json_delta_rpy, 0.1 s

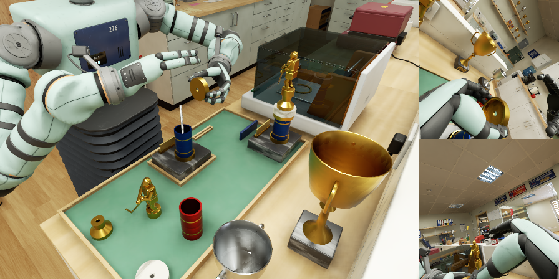R 485 -118 1161, 1 97 -26, 87 13 49, 81, tips 12 -10 104, 18 88 105, 3 89 105. L 488 -38 1081, -20 -98 3, -91 20 36, 48, tips 13 -9 104, 18 -69 105, 3 -70 105. Camera 819 -492 1351, -45 66 -60, 83 56 -1

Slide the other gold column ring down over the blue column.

{"left": {"position": {"x": 0.7, "y": -6.5, "z": 7.1}, "rotation": {"roll": -2.8, "pitch": 2.5, "yaw": 0.0}, "grip": 0.40}}
